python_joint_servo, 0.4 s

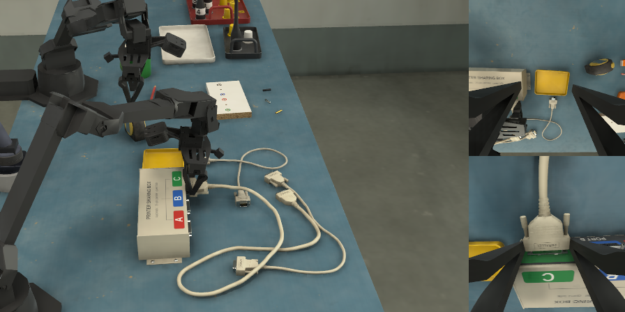R joints 42 37 68 7 80 -139, 413 -116 49, -15 2 -99, 0 -100 -2, 54. L joints 62 48 16 3 119 62, 294 4 216, -6 2 -100, 3 100 2, 66. Camera 377 -1341 886, 9 84 -53, 99 -10 1
right.servo_j([0.741, 0.654, 1.186, 0.114, 1.401, -2.427])
right.gripper.move(0.054)
left.servo_j([1.088, 0.830, 0.283, 0.052, 2.077, 1.084])
left.gripper.move(0.066)

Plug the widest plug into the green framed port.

right.servo_j([0.741, 0.654, 1.187, 0.114, 1.401, -2.427])
right.gripper.move(0.066)
